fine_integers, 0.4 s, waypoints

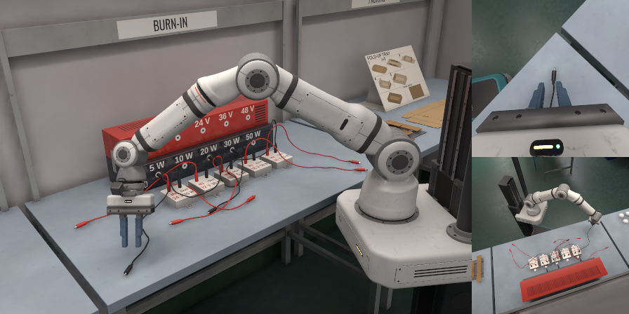R 734 24 71, 6 37 -93, 99 -15 1, 23. Base. Camera 547 1020 708, -8 -92 -39, -99 10 -4
73444,2389,7145,-21672,-18721,-4284,2335,0,0,0

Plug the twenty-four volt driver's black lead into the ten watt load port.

74725,4705,1384,-23238,-17045,-4565,2335,23,-2,1
